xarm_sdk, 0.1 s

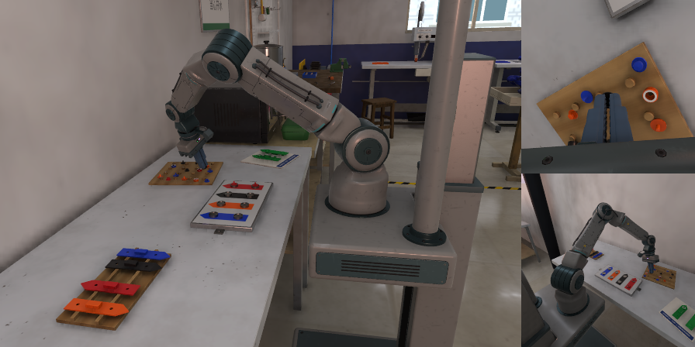R 563 -247 61, -13 -35 -93, 34 86 -38, 3. Base. Camera 127 945 499, 18 -92 -36, -98 -18 -3
arm.set_servo_cartesian([562.9, -247.1, 60.5, -158.0, 0.5, 158.4])
arm.set_gripper_position(27)
base.move(0.0, 0.0, 0.0)

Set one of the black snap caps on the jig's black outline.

arm.set_servo_cartesian([527.3, -204.5, 79.3, -167.0, -0.5, 166.6])
arm.set_gripper_position(2)
